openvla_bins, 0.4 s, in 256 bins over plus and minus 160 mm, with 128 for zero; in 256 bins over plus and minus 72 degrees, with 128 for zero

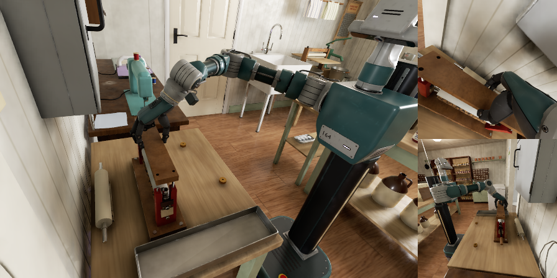R -173 7 645, -11 83 54, -90 15 -40, 52, tips 15 14 124, 24 80 126, 6 80 125, -11 43 56, -22 42 51. Base. Camera 1339, 10 -83 -55

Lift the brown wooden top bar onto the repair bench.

128 123 125 128 128 128 98 128 128 128 128 128 128 128 128 128 128 128 128 128 128 128 128 128 128
